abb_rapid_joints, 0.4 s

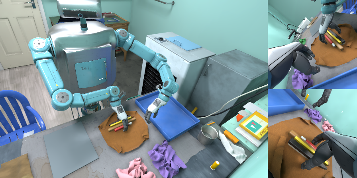R joints 66 2 -98 93 21 -88 98, 427 67 17, 1 0 -100, 100 -1 1, 84, tips 15 -3 124, 21 97 125, 4 97 125. L joints 64 44 -59 82 95 -65 -57, 539 202 113, 9 -2 -100, -17 99 -4, 40, tips 15 -20 125, 21 -74 125, 4 -75 125. Torso joints 318. Base. Camera 945 -253 814, -62 46 -64, 53 84 9
T_ROB_R: MoveAbsJ [65.6,2.1,-98.0,92.9,20.9,-88.0,98.3], vmax, fine, tool0;
T_ROB_R: g_MoveTo 84.5;
T_ROB_R: Set_thumb [15.1,-2.8,124.3];
T_ROB_R: Set_index [21.0,96.5,125.5];
T_ROB_R: Set_middle [4.0,96.8,125.4];
T_ROB_L: MoveAbsJ [63.9,44.2,-59.4,82.1,95.0,-65.0,-56.7], vmax, fine, tool0;
T_ROB_L: g_MoveTo 39.6;
T_ROB_L: Set_thumb [15.1,-19.8,124.5];
T_ROB_L: Set_index [21.4,-74.1,125.2];
T_ROB_L: Set_middle [3.7,-74.6,125.5];
Set_torso [317.6];
Set_base [0.0,0.0,0.0];

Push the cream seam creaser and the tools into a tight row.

T_ROB_R: MoveAbsJ [68.2,2.7,-96.3,96.5,23.5,-91.2,97.9], vmax, fine, tool0;
T_ROB_R: g_MoveTo 80.7;
T_ROB_R: Set_thumb [15.1,0.2,124.3];
T_ROB_R: Set_index [21.0,94.5,125.5];
T_ROB_R: Set_middle [4.0,93.8,125.4];
T_ROB_L: MoveAbsJ [63.8,44.6,-59.3,82.8,94.8,-64.6,-55.8], vmax, fine, tool0;
T_ROB_L: g_MoveTo 42.4;
T_ROB_L: Set_thumb [15.1,-17.8,124.5];
T_ROB_L: Set_index [21.4,-76.2,125.2];
T_ROB_L: Set_middle [3.7,-76.6,125.5];
Set_torso [316.8];
Set_base [-0.2,0.0,0.0];
